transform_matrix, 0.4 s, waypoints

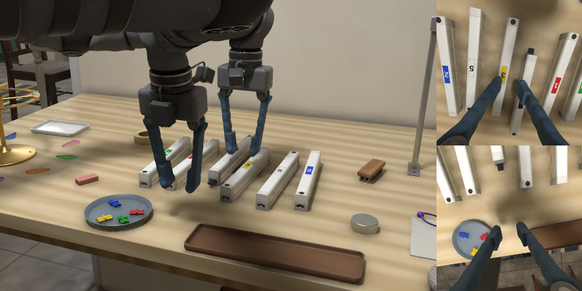R 457 160 71, 7 8 -100, 73 -68 0, 30. L 623 280 64, -3 -4 -100, -73 68 0, 30. Camera 261 -555 410, 32 88 -35, 94 -35 0
right matrix: 0.680 0.730 0.066 0.457 0.726 -0.683 0.075 0.160 0.100 -0.003 -0.995 0.071; gripper: 0.030
left matrix: -0.682 -0.730 -0.032 0.623 -0.729 0.683 -0.037 0.280 0.048 -0.002 -0.999 0.064; gripper: 0.030

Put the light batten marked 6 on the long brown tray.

right matrix: 0.689 0.721 0.067 0.457 0.718 -0.693 0.074 0.160 0.100 -0.002 -0.995 0.071
left matrix: -0.682 -0.730 0.046 0.627 -0.729 0.683 0.051 0.338 -0.068 0.001 -0.998 0.062
